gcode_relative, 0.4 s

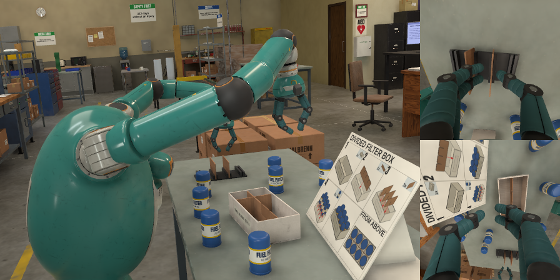R 539 -132 320, 12 2 -99, -99 -3 -12, 17, tips 0 -18 145, 12 16 146, -12 16 146. L 453 510 115, -8 0 -100, 100 2 -8, 22, tips 0 20 145, 12 -19 146, -12 -19 147. Base. Camera 120 -1267 576, 15 96 -23, 98 -17 -7

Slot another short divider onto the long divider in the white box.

T1 G91 G1 X0.0 Y0.0 Z0.0 A0.0 B0.0 C0.0 S17.5
T2 G91 G1 X1.2 Y-0.6 Z-17.7 A0.0 B0.0 C0.0 S12.6
T2 M100 (thumb) 0.0 -5.7 -0.5
T2 M100 (index) 0.0 4.6 -0.5
T2 M100 (middle) 0.0 5.2 -0.5
